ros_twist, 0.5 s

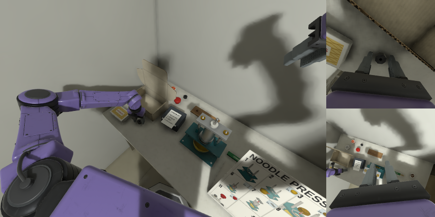R 500 -199 530, 50 6 -86, 11 -99 0, 28. L 469 310 24, 0 0 -100, 5 -100 0, 46. Base. Camera 121 25 693, 58 20 -79, 33 -94 0

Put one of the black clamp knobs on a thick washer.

right_twist: {linear: {x: 0.000, y: 0.000, z: 0.000}, angular: {x: 0.00, y: 0.00, z: 0.00}}
right_gripper: {position: 0.028}
left_twist: {linear: {x: -0.001, y: 0.000, z: -0.004}, angular: {x: 0.00, y: 0.00, z: 0.00}}
left_gripper: {position: 0.006}
cmd_vel: {linear: {x: 0.000, y: 0.000}, angular: {z: 0.000}}
